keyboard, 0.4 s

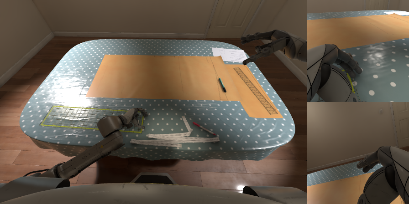R 353 259 442, -76 57 32, 30 -13 95, 104, tips 9 -10 133, 26 112 135, 7 113 135, -11 43 71. L -55 643 340, 58 82 0, -9 6 -99, 58, tips 13 -15 134, 26 -89 135, 7 -88 135, -11 -43 72. Camera 663, 0 80 60, 100 0 0

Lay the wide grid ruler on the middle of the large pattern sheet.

L> a57 w3 z6 thumb 0 1 0 middle -1 0 0
